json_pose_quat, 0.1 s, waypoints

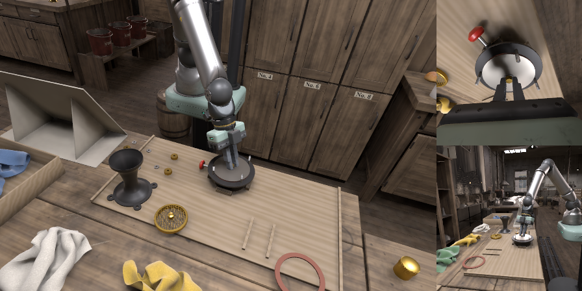R 441 326 78, 18 33 -93, -88 48 0, 13. Camera 1011 461 610, -74 -24 -62, -36 93 6
{"arm": {"position": [0.441, 0.326, 0.078], "rotation": [0.165, -0.502, 0.843, 0.099], "gripper": 0.013}}

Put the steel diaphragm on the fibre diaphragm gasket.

{"arm": {"position": [0.440, 0.326, 0.076], "rotation": [0.163, -0.503, 0.843, 0.099], "gripper": 0.022}}
